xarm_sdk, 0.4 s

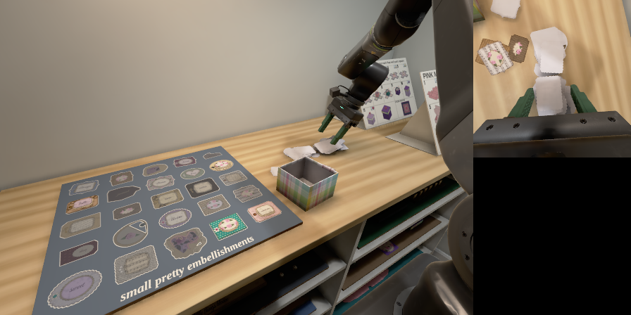R 587 -324 69, 27 29 -92, 96 -19 22, 67. Base. Camera 84 320 403, 77 -41 -49, -48 -88 -1
arm.set_servo_cartesian([587.4, -323.5, 68.9, 166.7, -19.3, 83.1])
arm.set_gripper_position(514)
base.move(0.0, 0.0, 0.0)

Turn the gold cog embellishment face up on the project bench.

arm.set_servo_cartesian([587.1, -322.6, 51.2, 166.7, -19.3, 83.1])
